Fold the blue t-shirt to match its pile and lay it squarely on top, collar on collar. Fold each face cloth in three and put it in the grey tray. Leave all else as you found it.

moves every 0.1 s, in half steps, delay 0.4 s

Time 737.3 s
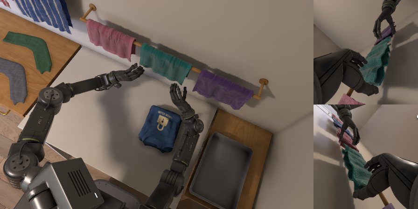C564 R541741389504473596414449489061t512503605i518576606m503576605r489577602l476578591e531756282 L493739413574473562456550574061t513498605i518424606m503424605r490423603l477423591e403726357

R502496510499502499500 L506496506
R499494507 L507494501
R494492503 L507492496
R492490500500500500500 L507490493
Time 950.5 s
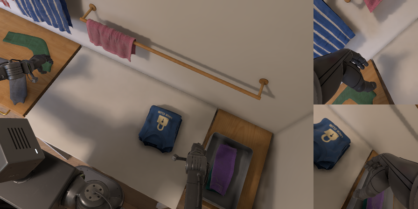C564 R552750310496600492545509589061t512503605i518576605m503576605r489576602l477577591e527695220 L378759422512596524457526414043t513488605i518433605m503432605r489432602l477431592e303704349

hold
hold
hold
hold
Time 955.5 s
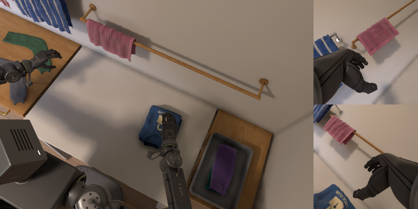C564 R522738342495578563505437578061t512503605i518576605m503576605r489576602l477577591e530704224 L393745420557572541446570453050t512492605i518429605m503430605r489429602l477427592e302704348

R476496525520492497500e516490532 L508490500507516490500e503510506
R475494526520490497500e519470541 L507490501508520489500t500501500l500499500e506510508
R469494529525486497500e525452555 L509490503511524486500e509508511
R464494535528482497500e528448572 L511490505514530483500i500499500m500499500r500499500e512506517
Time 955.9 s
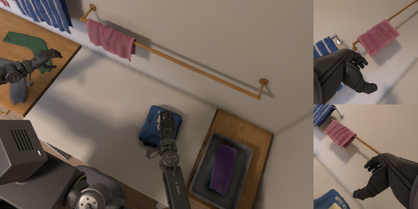C564 R519738345494573568501432574061t512503605i518576605m503576605r489576602l477577591e530708226 L394744420559569543447573457051t512492605i518429605m503429605r489429602l477426592e302705348

R456494538529484489500e529446586 L514488505521530484500e516504521
R453496541529490481500e524460590 L516488507528530488500t500501500e520500528
R454496542528496474500e522478590 L516486507534528491500e528490538
R456498543525498471500e519494587 L513488507534524494500t500501500i500499500m500499500r500499500l500499500e525494532
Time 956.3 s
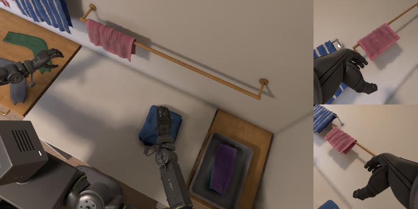C564 R515737350492566575497425566061t512503605i518576605m503576605r489576602l477577591e533706232 L396743420562564546449577462052t512493605i518428605m504428605r489428602l477426592e303706349

R457498545525500471500e514504583 L511488505534518496500e516512524
R457498545526500470500e506514581 L514490505535514498500t500501500e507546507
R457496545526500470500e506520578 L517488505537508499500e503568497
R458498543526500470500e503526575 L517490505538504498500t500501500i500499500m500499500r500499500l500499500e503580491
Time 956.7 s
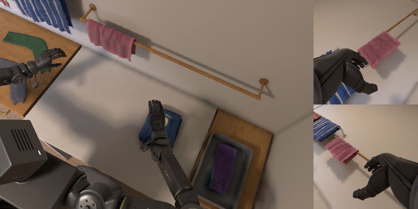C564 R508736358492552585485415551061t512503605i518576605m503576605r489576602l477577591e538699247 L401741421568552552451585479053t512494605i518428605m504427605r489427602l477426592e307703355

R460496545525500471500e499528571 L517490505540502496500e510580490
R461500543526500470500e494534569 L516496507545500496500t500501500l500499500e518586493
R463502545526500470500e490534568 L514504511548498496500e523594494
R461502546526500470500e486528570 L509508514547496495500t500501500i500499500m500499500r500499500l500499500e523588494
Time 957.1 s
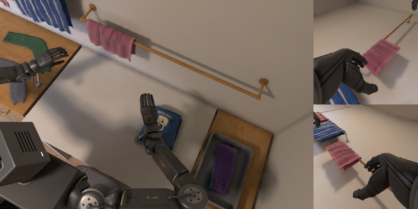C564 R502736365499541591471413539061t512503605i518576605m503576605r489576602l477577591e539701261 L403739422572541556451587499055t512494605i518427605m504427605r489426602l477425592e309708357

R461500546525500471500 L512498511544496495500t500501500e528594488
R461500546525500471500 L517494508541498495500t500501500e534586491
R463500545525498471500 L520494508540498496500t500501500l500499500e538578495
R463500545526498470500 L520492511540498496500t500501500i500499500m500499500r500499500e541560503
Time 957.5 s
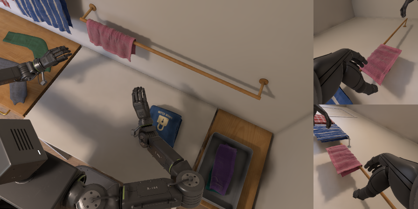C564 R494735375506524597453415524061t512503605i518576605m503576605r489576602l477577591e538706272 L408736423574526562452585522056t512495605i518426605m504426605r489426602l477424591e311718357

R464500546526500470500 L520494511538500498500e545554508
R464500546526500470500 L521494509538500498500t500501500m500499500l500499500e550552509
R466500547525500471500 L521494509538500498500
R467500546525500471500 L523494511540500496500t500501500i500499500m500499500r500499500
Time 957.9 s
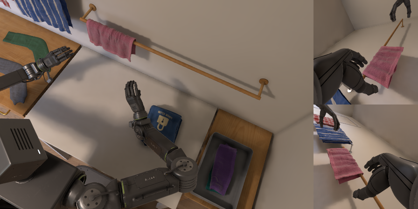C564 R488735382508510599440421513061t512503605i518576605m503576605r489576602l477577591e535709285 L410736425574510567454579540058t512496605i518425605m503425605r489425602l477424591e316733356

R467502546525500471500 L521496512541500498500l500499500
R467502546525500471500 L521496512540500499500
R475502534519500477500 L516496510530500498500
R485500519
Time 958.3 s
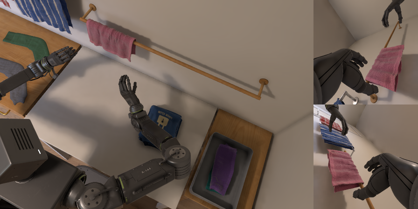C564 R481734392508490599425433499061t512503605i518576605m503576605r489576602l477577591e530712296 L414734428574491567455567559060t512497605i518425605m503424605r489424602l477423591e324741357

R494498503504500496500
hold
hold
hold
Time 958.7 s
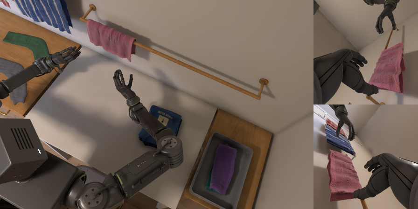C564 R476734400505475597415448491061t512503605i518576605m503576605r489576602l477577591e524715305 L418733430573475563456552573061t512497605i518424605m503424605r489423602l477423591e330741362

hold
hold
hold
hold
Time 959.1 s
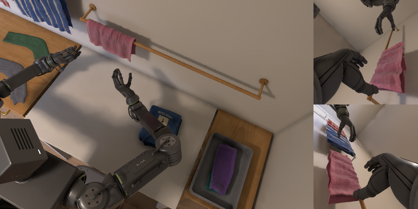C564 R475734401504473596414449490061t512503605i518576605m503576605r489576602l477577591e524715306 L418733431573473562456551574061t512497605i518424605m503424605r489423602l477423591e331741363

hold
R504500496
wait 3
R499506510 L511508505e516494515
R498516523 L522516515501500501500e530492523
R496522533 L530520523e542492529
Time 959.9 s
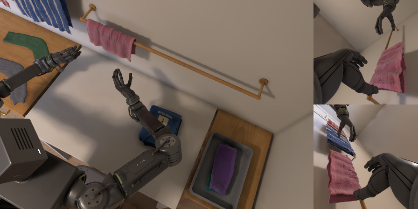C564 R475734401504473596414449490061t512503605i518576605m503576605r489576602l477577591e524715306 L418733431573473562456551574061t512497605i518424605m503424605r489423602l477423591e331741363

R498522534 L532520525e544492529
R499518533 L530518523e543492527
R501514531 L526514522e543490527
R503512531 L525510524e544492523
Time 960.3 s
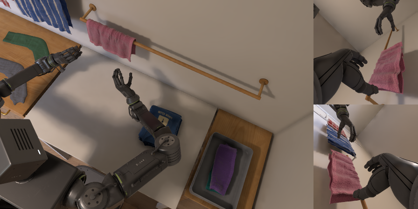C564 R475735402504473596414449490061t512503605i518576605m503576605r489576602l477577591e523716307 L419734431573473562456551574061t512497605i518424605m503424605r489423602l477423591e333740365

R508506532 L522504526e546492522
R511502532 L520502528e547488523
R513500535 L520498528e549484524
R516498535 L519496529e551482524
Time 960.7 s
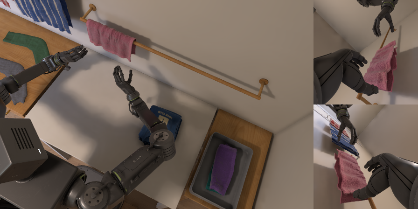C564 R475739409504473596414449489061t512503605i518576605m503576605r489576602l477577591e518719312 L425738436574473562456550574061t512497605i518424605m503424605r489423602l477423591e340739369

R516496535 L519496529e554482522
R516496529 L516496524e548484519
R512496522 L512494517
R503494511 L510492507
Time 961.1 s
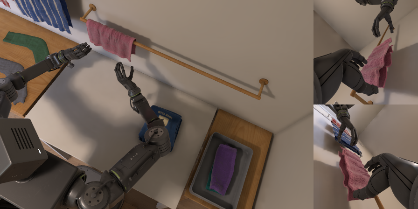C564 R476740415504473596414449489061t512503605i518576605m503576605r489576602l477577591e513720316 L428739441574473562456550574061t512497605i518424605m503424605r489423602l477423591e348737373

R497492506 L508492500
R492488503 L510488493e504490504
R487486505 L513486490e500486506
R482482505 L517482488e497484506
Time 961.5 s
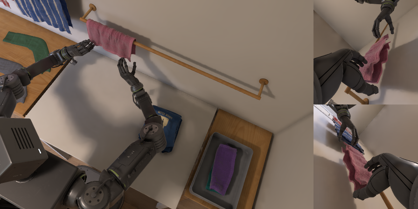C564 R479740421504473596414449489061t512503605i518576605m503576605r489576602l477577591e509721319 L431739447574473562456550574061t512497605i518424605m503424605r489423602l477423591e355734377

R480480506 L520480485e497486506
R477476506 L522476485e497484506
R476474508 L524476484e500486506
R472474509 L528474482e503486506
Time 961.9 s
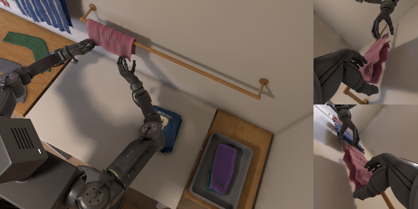C564 R478739423504473596414449490061t512503605i518576605m503576605r489576602l477577591e508721320 L433737447574473562456550574061t512497605i518424605m503424605r489423602l477423591e355732377

R473474510 L528474482e503482506
R480482506 L520480485e503484506
hold
hold
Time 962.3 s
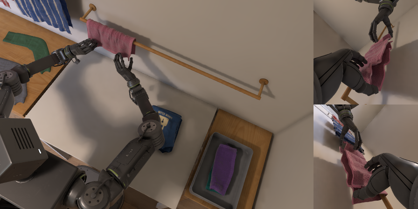C564 R474735425504473596414449490061t512503605i518576605m503576605r489576602l477577591e507719321 L437734445573473562456550574061t512497605i518424605m503424605r489423602l477423591e354730378

hold
hold
hold
hold
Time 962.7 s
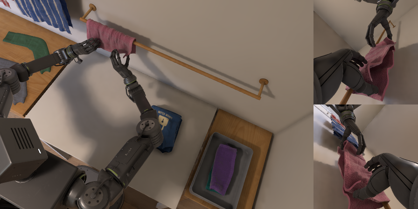C564 R471732426504473596414449490061t512503605i518576605m503576605r489576602l477577591e506718323 L440731443573473562456550574061t512497605i518424605m503424605r489423602l477423591e353727379

hold
hold
hold
hold
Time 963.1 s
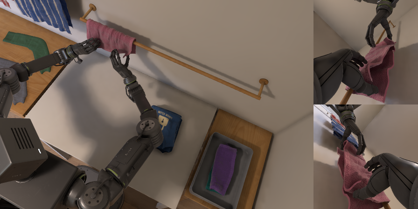C564 R471732426504473596414449490061t512503605i518576605m503576605r489576602l477577591e506718323 L440731443574473562456550574061t512497605i518424605m503424605r489423602l477423591e353727379

hold
R501498496t500502500i500498500m500498500r500498500l500499500 L500498497t500498500i500502500m500502500r500502500l500501500
Rt500505500i500496500r500494500l500495501 L499500499t500495500i499503500r500506500l500505501
R504500496t500501500i500497500m500498500r500498500l500498500 Lt500499500m500502500r500503500l500502501
Rt500503500i500495500m500495500r500495500l499498500 L499500499t500496500i500505500m500505500r500505500l499503500
R504500496t500503500i500496500m500495500l499500499 L499500499i500505500m500505500l499501499
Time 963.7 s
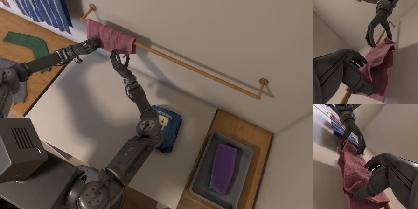C564 R471732426504473596414449490061t512503605i518576605m503576605r489576602l477577591e506718323 L440731443574473562456550574061t512497605i518424605m503424605r489423602l477423591e353727379

R504500496i500495500m500495500r500495500l499500499 L499500499i500505500m500505500r500505500l500501499
R504500496t500503500i500496500m500495500r500496500l499502498 L499500499t500496500i500504500m500505500r500504500l500499499
R504502496t500503500i500495500m500495500r500495500l499500498 L497500497i500505500m500505500r500505500l499500498
Rt500504500m500495500l500501499 L497500497t500496500i500504500m500505500l499499499
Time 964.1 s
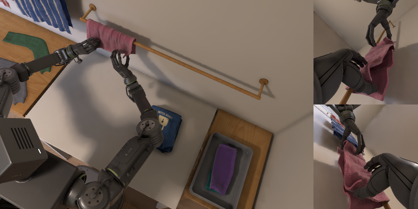C564 R471732426504473596414449490055t513505605i518573605m503574605r489573602l478571593e506718322 L440731443574473562456550574056t512494605i517427605m503426605r489427602l477428593e354727379

R504500496t500504500i500495500m500495500r500495500l500507499 L496500499t500496500i500505500m500505500r500505500l499493498
R504500496t500504500m500496500 L497500500t500496500i500504500m500504500
Rt500505500i500496500m500495500r500495500 Lt500495500i500505500m500505500r500505500
R504502496t500505500i500496500 L499500499t500495500
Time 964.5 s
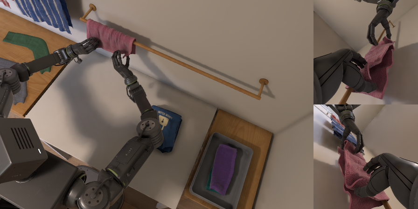C564 R472733426504473596414449490046t513509605i518567605m503567605r489567602l477569593e506718322 L440731444574473562456550574045t512490605i517433605m504432605r489433602l478432594e354727379

Rt500505500i500496500m500495500r500495500 L499500499t500495500i500505500m500505500r500505500
R504500496t500505500i500496500 L499500499t500495500
R503500497t500505500i500496500m500495500r500495500 L499500499t500495500i500505500m500505500r500505500
R504500496t500505500i500496500 L499500499t500495500
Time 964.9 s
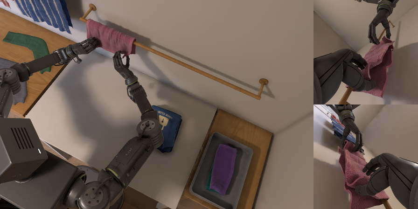C564 R472733426504473596414449490035t513513605i518562605m503561605r489562602l477575591e506718322 L439732444574473562456550574035t513486605i517438605m504438605r489438602l477426592e354727379

Rt500505500i500496500m500495500r500495500 L497500497t500495500i500505500m500505500r500505500
R503502494t500505500i500496500m500497500r500497500 L496500499t500495500
Rt500505500i500496500m500495500r500495500 L496500499t500495500i500505500m500505500r500505500
R504502496t500505500i500496500m500497500 L497500500t500495500
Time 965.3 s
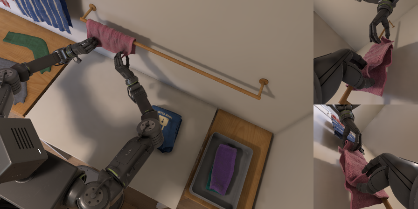C564 R473733426504473596414449490023t513520605i518556605m503555605r489556602l477576591e506718322 L439732445574473562456550574022t513479605i517444605m504444605r489444602l477425592e354727379

Rt500508498i500497499m500498499r500494500l500499500 L499500499t501488496i500507498m500504499r500506500l500501500
R504500496t501517494i500491497m500495498r500494500l500498501 L499500499t502476490i499513495m500507497r500506500l500502501
R504500496t500504500i500496500m500495500r500496500l500494500 L499500499t504471484i499517492m500509495r500506500l500502501
Rt499497501i500499501r500495500 Lm500507497
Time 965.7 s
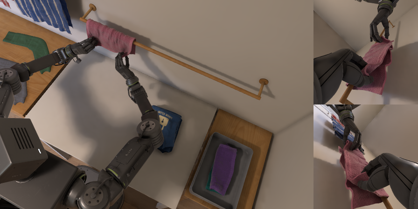C564 R474734426504473596414449490012t513526605i517551605m503550605r489551602l477576591e506719322 L438732445574473562456550574011t513473605i517449605m504449605r489449602l477425592e355727379

Rt499496500i500503500m500496500r500495500 Li499516493l501500500
Ri500503500m500495500r500495500l500496500
Rt500499500m500495500l500495500 Lm501504498
Rt500499500m500495500l500495500 Lm501505498r500501500
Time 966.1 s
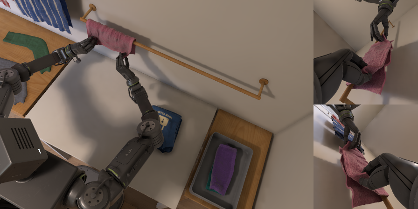C564 R474734426504473596414449490002t513532604i518547605m503546605r489544602l477573592e507719322 L438733445574473562456550574000t513466603i517453605m503455604r489456602l476426592e355728379

Rt501512496i500493498m500498498r500501500l500491500
Rt503525490i499486495m501495496l500487500
Rt504531485i499483493m501493495r500501500l500484500
Rl501484500
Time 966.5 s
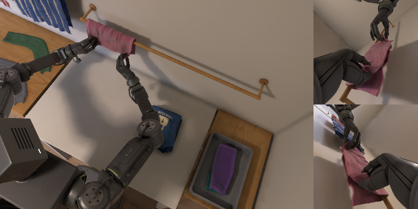C564 R474734426504473596414449490004t513529604i518550605m503542605r489539602l477567592e507719322 L438733445574473562456550574000t515465603i523454605m503457603r489458602l476427592e355728379

Rt504528485m501490495r500499500l501488500
Rt504527485
L500498494
Rm503489495r500499500
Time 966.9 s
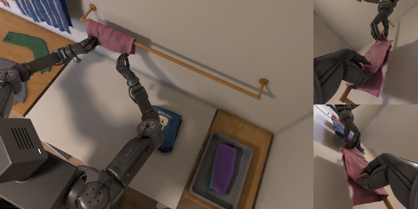C564 R474734426504473596414449490000t513533604i519547605m504542605r489540602l476552592e507719322 L438733445574473562456550574000t514464602i524454605m504456603r489459602l476426592e355728379

Rt504525486i494488495
Rm503488494
hold
Rt503526485m501487493
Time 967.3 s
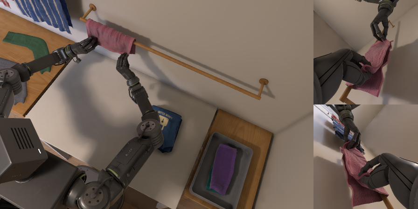C564 R474734426504473596414449490000t513537602i522543604m501542606r489539602l477541592e507719322 L438733445574473562456550574000t514464602i524454605m504456603r489459602l476426592e355728379

hold
hold
R494494489500504506500 L497494486493496496500
R490490479499508513500 L492492476484492490500
R487486473498512517500 L488488469479488488500
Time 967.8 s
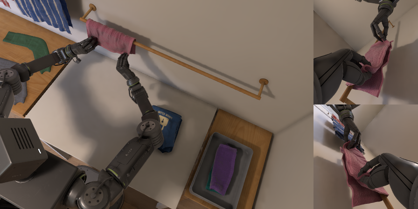C564 R474734426504473596414449490000t513537603i523542604m502542606r489538602l477540592e507719322 L438733445574473562456550574000t514464602i524454605m504456603r489459602l476426592e355728379

R485484472498512520500 L487486468477488486500
R487484473498512520500 L489486468477488486500
R487486473496510521500 L491488469476488485500
R487486473496512521500 L489488471477488483500
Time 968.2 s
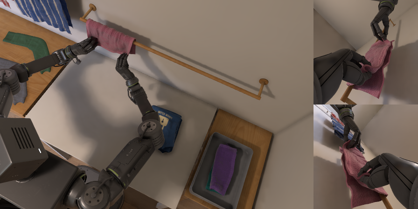C564 R474734425507474596416447492000t514537603i523542604m504542607r489538602l477540592e508719321 L437733444572474565455554571000t514464602i524454605m504456603r489459602l476426592e352728378

R487486473498512520500 L488488469478490485500
R487484473498512520500 L488486469478490485500
R487486473498510520500 L489486471477488486500
R485484475498510520500 L491484472476488485500
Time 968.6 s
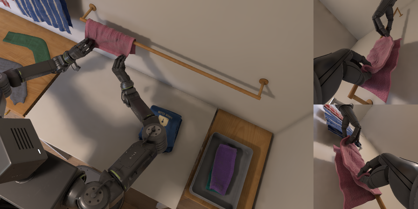C564 R472732420517477596422437499000t514537603i523542604m504542607r489538602l477540592e511721318 L435731439564478573456567559000t514464602i524454605m504456603r489459602l476426592e343730375

R487484476498512520500 L491486472477488486500
R487484476498512520500e497508500 L491486472477488486500
R488484475498512520500 L491484472478488485500
R488484475498512520500 L491484472478488485500
